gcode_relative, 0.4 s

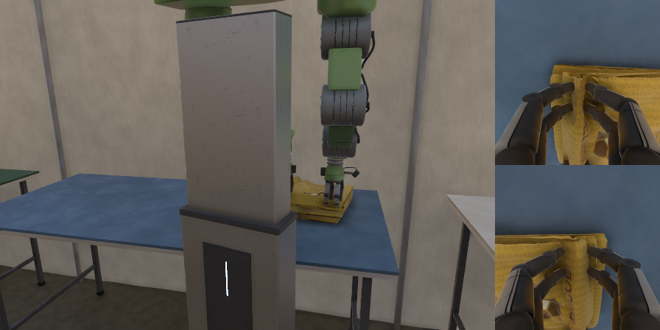R 462 -83 68, 0 0 -100, -100 -9 0, 31, tips 18 -25 146, 18 22 145, -18 23 145, -18 -25 146. L 443 118 68, 0 0 -100, 100 9 0, 13, tips 18 18 145, 18 -11 144, -18 -12 144, -18 15 145. Base. Camera -818 -432 548, 84 48 -24, 49 -87 -2

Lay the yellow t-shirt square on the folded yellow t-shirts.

T1 G91 G1 X-1.6 Y-0.3 Z-0.4 A0.0 B0.0 C0.0 S32.6
T1 M100 (index) 0.0 1.3 0.4
T1 M100 (middle) 0.0 1.5 0.6
T2 G91 G1 X-1.5 Y0.4 Z-0.3 A0.0 B0.0 C0.0 S15.0
T2 M100 (index) 0.0 -2.9 0.8
T2 M100 (middle) 0.0 -3.2 1.0
T2 M100 (ring) 0.0 3.1 1.8
